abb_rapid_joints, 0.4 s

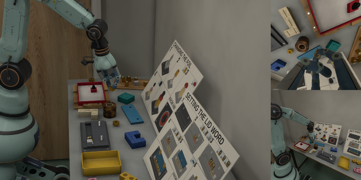R joints 16 -9 124 10 44 -58, 357 -78 115, 19 2 -98, 79 59 17, 25, tips 0 29 102, 14 7 147, -15 7 147. Torso joints 136. Base. Camera 182 -1805 901, 15 89 -42, 99 -16 1
MoveAbsJ [15.6,-9.2,123.8,10.1,43.9,-58.0], vmax, fine, tool0;
g_MoveTo 24.6;
Set_thumb [0.0,28.6,102.2];
Set_index [14.4,6.9,147.4];
Set_middle [-14.6,7.5,146.8];
Set_torso [135.5];
Set_base [0.0,0.0,0.0];

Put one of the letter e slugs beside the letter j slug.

MoveAbsJ [34.3,-9.1,126.1,22.0,43.3,-39.5], vmax, fine, tool0;
g_MoveTo 9.6;
Set_thumb [0.0,28.2,101.5];
Set_index [3.0,5.4,143.0];
Set_middle [-2.6,6.1,142.0];
Set_base [0.1,0.0,0.0];
